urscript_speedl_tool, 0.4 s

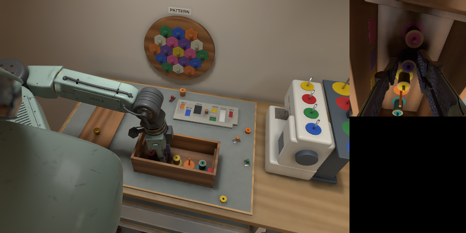R -41 737 469, 12 99 0, 6 0 100, 32. Base. Camera 788, 0 76 65, 100 0 0

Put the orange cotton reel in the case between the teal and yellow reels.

speedl(in_tool([-0.022, 0.021, -0.154, 0.00, -0.01, -0.07]), a=5)
rq_move(179)
set_base([0.000, 0.000, 0.000])
